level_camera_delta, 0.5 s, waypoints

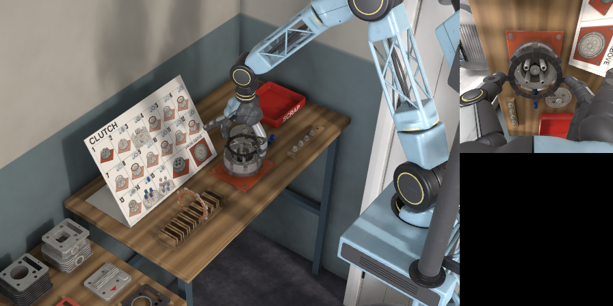R 53 1376 1677, -2 100 1, -78 -2 63, 118, tips 0 -73 176, 30 127 155, 0 68 179, -30 110 169. Base. Camera 1486, 1 65 76, 100 -1 0

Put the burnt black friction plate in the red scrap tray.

R531482583500562500485t500505501i500500500m500493501r500505496 B500500500
